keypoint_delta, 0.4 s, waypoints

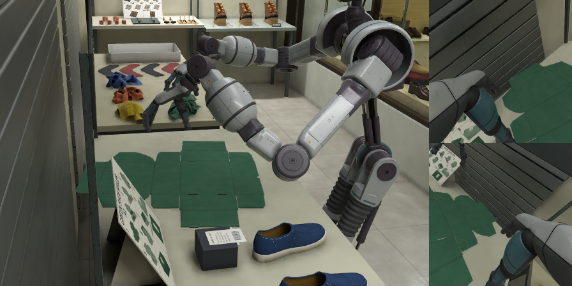R -127 696 2317, -10 99 -7, -83 -12 -54, 119, tips 21 -14 152, 30 130 154, 6 130 155. L -151 654 1762, 0 100 0, 100 0 5, 119, tips 21 14 152, 29 -130 154, 6 -127 154. Base. Camera 945, 1 38 93, 100 -3 0

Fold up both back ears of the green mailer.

R500500500t500500500i500500500m500500500 L500500500468500498532500502i492500499m502572443
